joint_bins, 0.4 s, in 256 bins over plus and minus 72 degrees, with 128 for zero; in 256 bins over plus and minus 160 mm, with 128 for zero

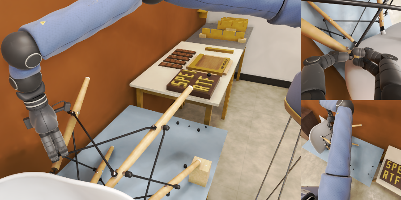R joints 101 8 -122 58 -73 33 21, 946 -50 354, -14 5 -99, -46 88 11, 8, tips 0 -16 158, 15 13 159, -15 16 161. Torso joints 757. Base. Camera 686 528 889, -5 -86 -51, -100 6 0

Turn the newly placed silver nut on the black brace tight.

131 125 121 131 130 127 109 13 128 128 128 128 129 128 128 128 128 128 128 128 128
